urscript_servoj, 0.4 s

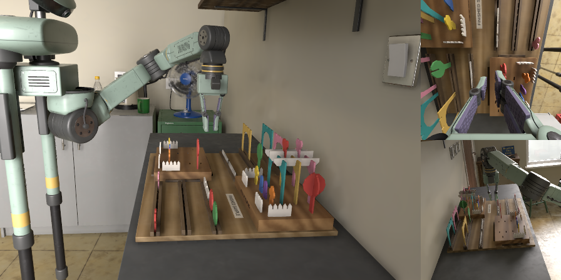R joints -48 116 69 104 58 102 26, 637 -89 178, 0 0 -100, -100 1 0, 16. Torso joints 601. Base. Camera 501 -1075 386, 13 96 -25, 99 -13 3
servoj([-0.8403, 2.0323, 1.1981, 1.8210, 1.0172, 1.7753, 0.4532])
rq_move(221)
set_torso([0.601])
set_base([0.000, 0.000, 0.0000])

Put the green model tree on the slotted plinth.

servoj([-0.6100, 1.9944, 1.3791, 1.4180, 1.1695, 1.8051, 0.6840])
